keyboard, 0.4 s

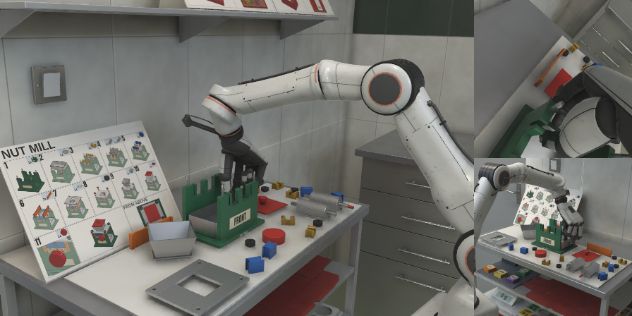R -3 466 1241, -9 98 -15, 53 18 83, 16, tips 22 48 176, 34 84 177, 9 85 177, -14 57 91, -30 54 81. Base. Camera 530, 0 27 96, 100 -2 0

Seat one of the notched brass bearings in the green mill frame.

> r16 ring 0 0 1 little 0 1 2
